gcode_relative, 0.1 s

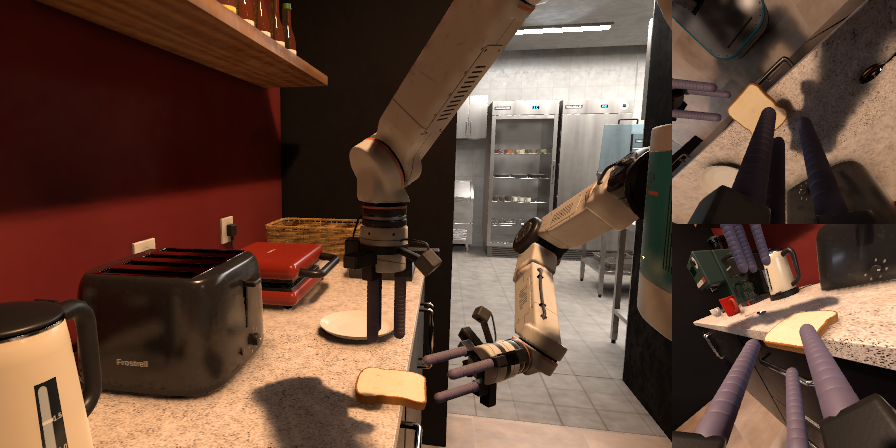R 440 -30 14, 75 67 0, 58 -65 50, 56. L 527 78 129, 0 0 -100, 48 88 0, 32. Camera 446 765 382, 21 -97 -14, -98 -21 0

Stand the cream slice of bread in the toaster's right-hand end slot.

T1 G91 G1 X7.8 Y6.0 Z-1.1
T2 G91 G1 X3.3 Y20.5 Z7.9 A0.2 B0.1 C0.1 S72.3
